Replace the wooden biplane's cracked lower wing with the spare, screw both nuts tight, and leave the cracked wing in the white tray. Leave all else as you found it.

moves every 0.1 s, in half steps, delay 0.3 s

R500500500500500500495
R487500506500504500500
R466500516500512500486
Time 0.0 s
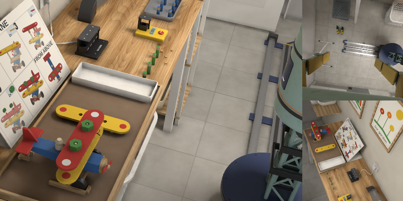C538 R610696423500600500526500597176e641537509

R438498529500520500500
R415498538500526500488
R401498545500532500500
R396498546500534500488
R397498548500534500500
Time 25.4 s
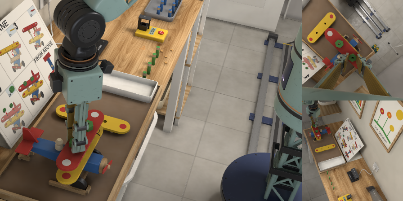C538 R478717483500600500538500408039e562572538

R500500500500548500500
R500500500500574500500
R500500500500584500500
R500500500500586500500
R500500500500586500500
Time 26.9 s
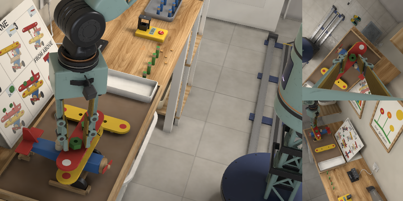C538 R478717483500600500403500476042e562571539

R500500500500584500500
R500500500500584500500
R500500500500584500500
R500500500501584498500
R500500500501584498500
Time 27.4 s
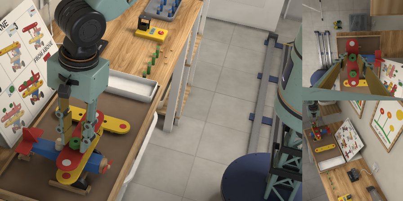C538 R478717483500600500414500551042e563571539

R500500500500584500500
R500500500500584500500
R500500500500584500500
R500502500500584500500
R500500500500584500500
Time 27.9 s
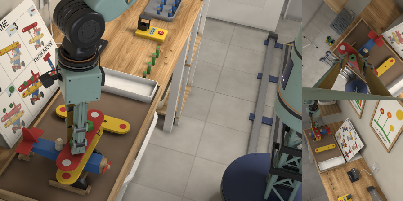C538 R478717483500600500475500597042e562571539

R500498500500584500500
R500500500500584500500
R500500500500584500500
R500500500500584500500
R500500500500584500500
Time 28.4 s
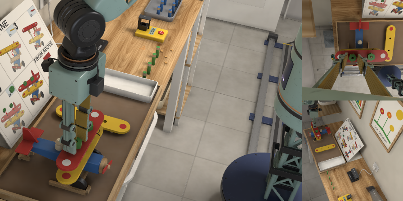C538 R478717483500600500550500587042e562571539

R500500500500584500500
R500500500500584500500
R500500500500582500481
R500500500500556500500
hold
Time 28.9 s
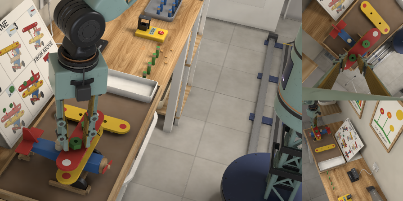C538 R478717483500600500596500527042e562571539

hold
hold
R500500500500472500500
R500500500500438500493
R500500500500418500504
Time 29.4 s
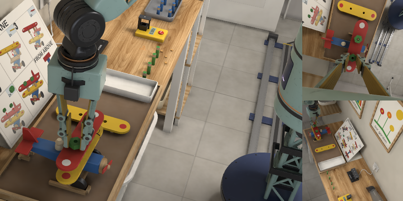C538 R478717483500600500599500486029e562571539

R500500500500416500500
R500500500500416500500
R500500500500416500500
R500500500500416500500
R502500501500416500500
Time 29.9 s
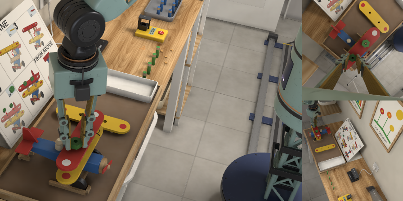C538 R478717483500600500593500538028e562571539

R502500501500416500500
R502500501500416500500
R500500500500416500500
R500500500500414500500
R500500500500414500500
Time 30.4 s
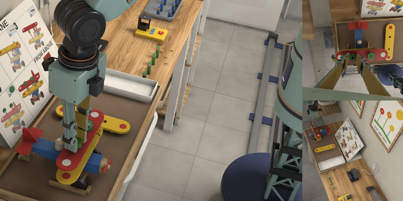C538 R478716483500600500539500592028e563571539

R502500501500416500500
R502500501500416500500
R502500501500416500500
R500500500500416500500
R500500500500416500500
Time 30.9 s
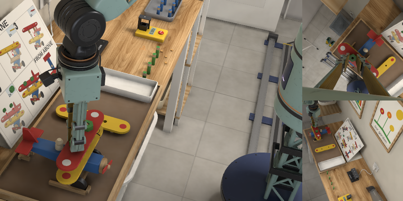C538 R478716483500600500463500593028e563571539

R500500500502416501500
R500500500502416501500
R501500503500416500500
R501500503500416500500
R499500502500416500500
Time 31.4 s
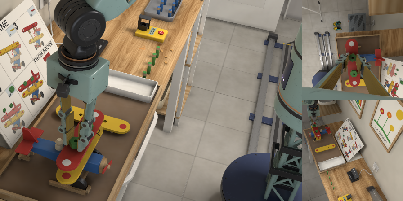C538 R478716483500600500408500540028e563571539

R500502500502416501500
R500500500502414501500
R499500502500414500500
R499500502500416500500
R499500502500416500500
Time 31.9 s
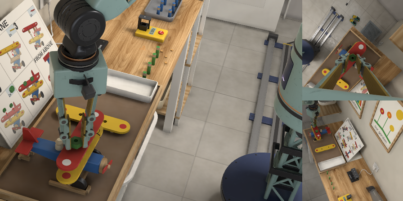C538 R478716483500600499404500472028e563571539

R500500500502416501500
R499500502500416500500
R499500502500416500500
R499500502500416500500
R498500499499416502500
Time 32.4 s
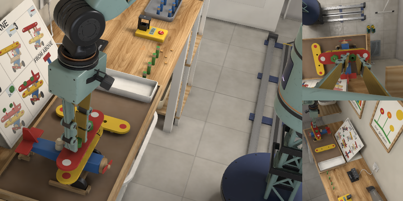C538 R478716483500600500459500409028e563571539

R498500499500426500500
R500500500500456500500
R500500500
hold
hold
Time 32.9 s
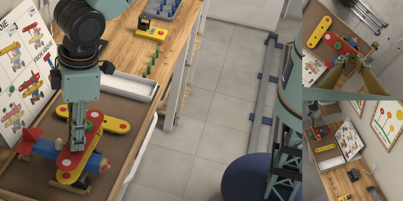C538 R478716483500600500532500405028e563571539

R500500500500500500513
hold
hold
hold
hold
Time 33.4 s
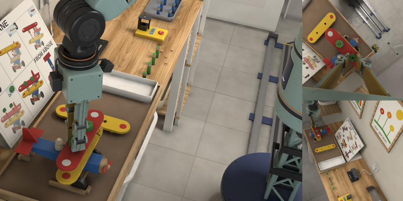C538 R478716483500600500538500408028e563571539

hold
R500500500500512500500
R500500500500542500500
R500500500500570500500
R500500500500584500500
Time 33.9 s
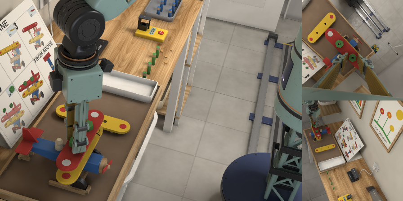C538 R478716483500600500537500407042e563571539

R500500500500586500500
R500500500500584500500
R500500500502584501500
R500500500502584501500
R500500500500584500500
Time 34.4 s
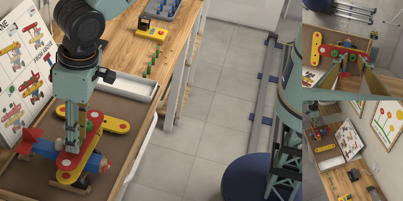C538 R478716483500600500472500404042e563571539

R500500500500584500500
R500500500500584500500
R500500500500584500500
R500500500500584500500
R500500500500584500500
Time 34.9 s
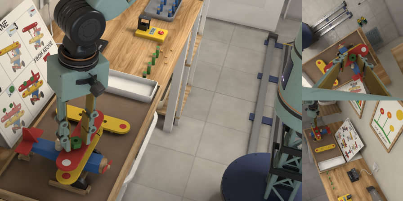C538 R478716483500600500413500451042e563571539

R500500500500584500500
R500500500500584500500
R500500500500584500500
R500500500500584500500
R500500500500584500500
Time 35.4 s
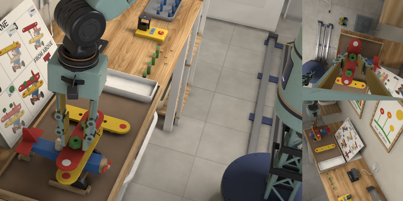C538 R478716483500600500404500526042e563571539

R500500500500584500500
R500500500500584500500
R500500500500584500500
R500500500500584500500
R500500500500584500500
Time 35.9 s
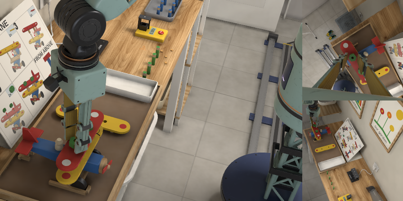C538 R478716483500600500450500587042e563571539

R500500500500584500500
R500500500500584500500
R500500500500584500500
R500500500500584500500
R500500500500584500500
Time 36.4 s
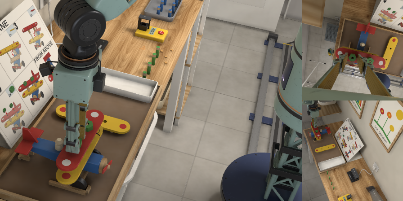C538 R478716483500600500525500597042e563571539

R500500500500584500500
R500500500500584500500
R500500500500584500500
R500500500500584500500
R500500500500584500475
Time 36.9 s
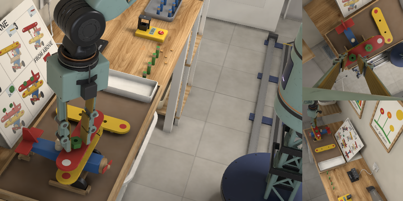C538 R478716483500600500586500551042e563571539

R500500500500562500500
R500500500500528500500
hold
hold
R500500500500478500500
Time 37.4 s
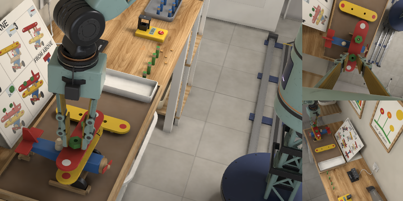C538 R478716483500600500599500487029e563571539

R500500500500444500500
R500500500500422500500
R500500500500416500500
R500500500500416500500
R500500500500416500500
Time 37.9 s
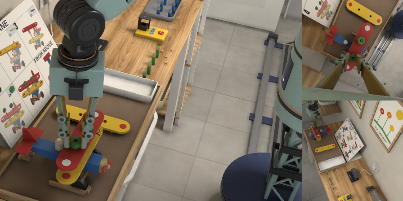C538 R478716483500600500599500513028e563571539

R501500498500416500500
R502500501500416500500
R502500501500416500500
R502500501500416500500
R500500500500414500500
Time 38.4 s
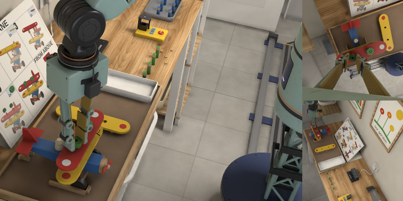C538 R478716483500600500562500578028e563571539

R500500500500414500500
R502500501500416500500
R502500501500416500500
R502500501501416498500
R500500500501416498500
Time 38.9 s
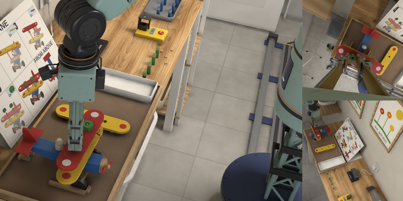C538 R478716483500600500488500599028e563571539

R500500500500416500500
R500500500500416500500
R500500500500416500500
R500500500500416500500
R500500500500416500500
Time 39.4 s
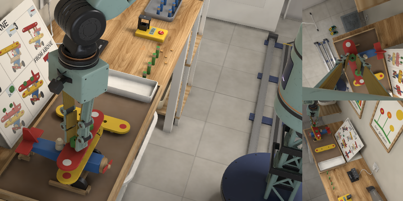C538 R478716483500600500422500563028e563571539

R499500502500416500500
R499500502500416500500
R499500502500416500500
R498500499500416500500
R498500499500416500500
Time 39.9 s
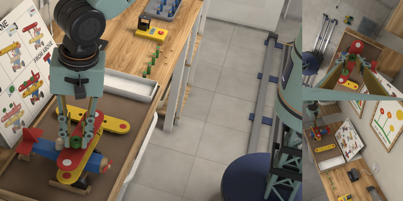C538 R478715483500600500401500490028e563571539

R497500501500416500500
R499500502499416502500
R499500502499416502500
R499500502500416500500
R498500499500414500500
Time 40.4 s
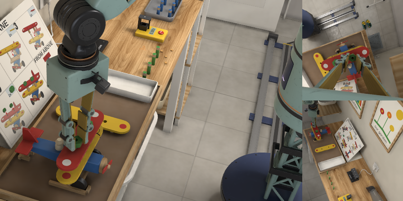C538 R478715483500600500436500423028e563571539

R498500499500414500500
R500500500500416500500
R500500500500422500500
R500500500499450502500
R500500500
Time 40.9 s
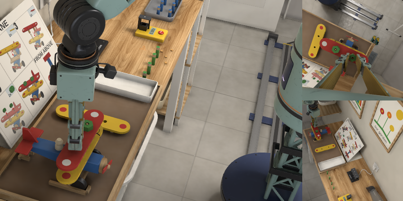C538 R478715483500600500509500400028e563571539

R500496500
R500496500
R500494500
R500492500
hold
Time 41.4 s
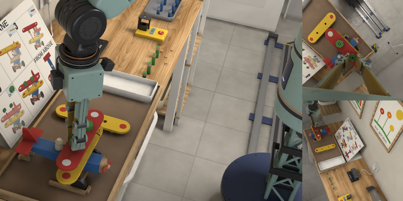C538 R478715483500600500538500407028e563570539

hold
hold
R500488500501508498500
R499476502500520500500
R496474507500540500500
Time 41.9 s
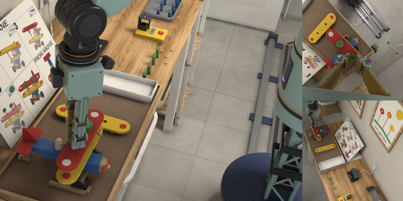C538 R478714483500600500538500407028e563569539

R493484514500554500500
R487492523501562498500
R485494533500564500500
R480496545500564500500
R477500554500564500500
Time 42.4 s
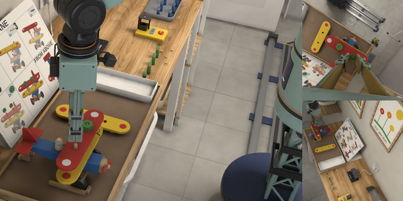C538 R477709485500600500507500400028e564567541

R471504562500562500500
R469506566501562498500
R471506562500564500500
R474506555502564501500
R477506550502564501500
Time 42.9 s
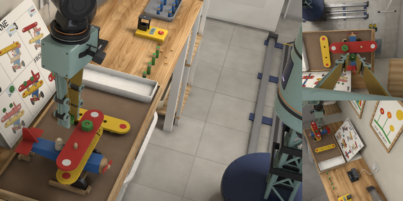C538 R471709498500600500450500413028e561566548

R478504548503562499500
R478506548503564499500
R479506546502564501500
R479510543502564501500
R481514540502562501500
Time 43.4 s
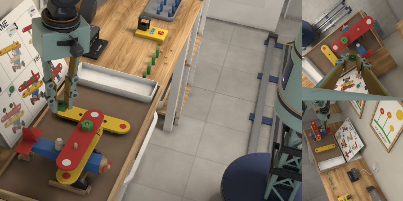C538 R464711512501600500410500456028e556566556

R483518537502562501500
R485520533502564501500
R486522532501564503500
R488526526499564502500
R490530522500564500500
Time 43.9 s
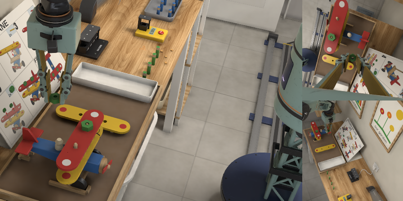C538 R459714523500600500401500514028e552568561

R490534520500564500500
R492538516502564501500
R494540513501564503500
R496544509501562503500
R497548508499562502500
